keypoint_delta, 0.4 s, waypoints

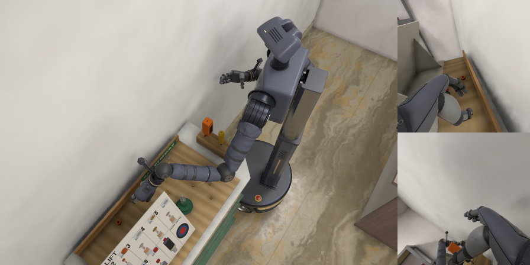R 150 1276 1059, -34 -28 -90, -91 -15 39, 96, tips 15 -12 123, 21 106 124, 4 106 125, -13 107 122, -28 104 102. L -320 1382 490, -38 90 23, 51 -1 86, 35, tips 15 -22 124, 24 -72 125, 6 -72 125, -10 -40 66, -21 -39 60. Camera 1500, -2 86 51, 100 2 0

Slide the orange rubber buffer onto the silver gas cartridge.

R500500500 L409545404490508474517507462t500500500i500499499m500500500r500500500l501499500
